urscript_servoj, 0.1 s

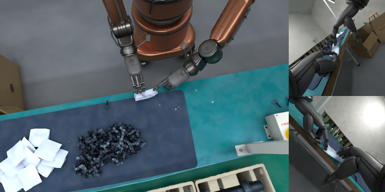R joints 7 58 -13 106 -15 -47 -3, 593 -211 15, 40 6 -92, 92 3 40, 81, tips 13 -11 103, 17 87 105, 3 89 105, -10 90 102. L joints 17 98 54 53 -29 25 -59, 616 -115 -15, 1 -43 -90, -53 77 -36, 0, tips 28 -65 79, 25 -93 102, 4 -34 54, -8 -31 49. Torso joints 69. Camera 868 -199 707, -29 -1 -96, 17 98 -6
servoj([0.1138, 1.0175, -0.2214, 1.8501, -0.2618, -0.8169, -0.0559]) # right
rq_move(0) # right
set_thumb([0.013, -0.011, 0.103]) # right
set_index([0.017, 0.087, 0.105]) # right
set_middle([0.003, 0.089, 0.105]) # right
set_ring([-0.010, 0.090, 0.102]) # right
servoj([0.3025, 1.7189, 0.9507, 0.9317, -0.5135, 0.4368, -1.0315]) # left
rq_move(255) # left
set_thumb([0.028, -0.065, 0.079]) # left
set_index([0.025, -0.093, 0.102]) # left
set_middle([0.004, -0.034, 0.054]) # left
set_ring([-0.008, -0.031, 0.049]) # left
set_torso([0.069])

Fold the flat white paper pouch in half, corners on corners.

servoj([0.1195, 1.0176, -0.2212, 1.8433, -0.2697, -0.8115, -0.0523]) # right
set_thumb([0.013, -0.011, 0.104]) # right
set_index([0.017, 0.089, 0.104]) # right
set_middle([0.003, 0.090, 0.105]) # right
set_ring([-0.011, 0.090, 0.102]) # right
servoj([0.2892, 1.7202, 0.9386, 0.9164, -0.5150, 0.4415, -1.0209]) # left
set_thumb([0.027, -0.066, 0.079]) # left
set_index([0.023, -0.088, 0.103]) # left
set_ring([-0.008, -0.031, 0.050]) # left
